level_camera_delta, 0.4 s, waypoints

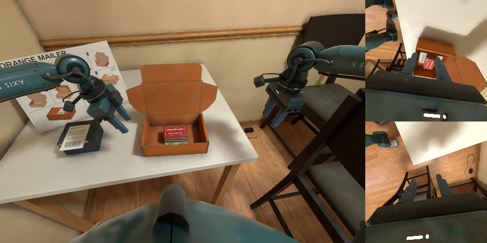R 301 372 382, -1 100 0, -8 0 100, 50. L -188 371 354, 34 94 3, -7 -1 100, 45. Base. Head -3 46. Camera 529, 0 72 70, 100 0 0

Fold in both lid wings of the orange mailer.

R500500501 L500500500500500500500 B505514502 E502500
